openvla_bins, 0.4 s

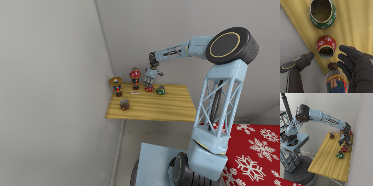R 100 -104 939, -8 64 76, -46 65 -60, 76, tips 0 -51 176, 30 48 178, 0 49 178, -30 49 178. Base. Head 10 48. Camera 724, 0 -67 -74

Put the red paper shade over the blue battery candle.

127 145 147 127 128 128 122 128 129 128 128 127 128 128 126 128 128 126 128 128 128 128 128 128
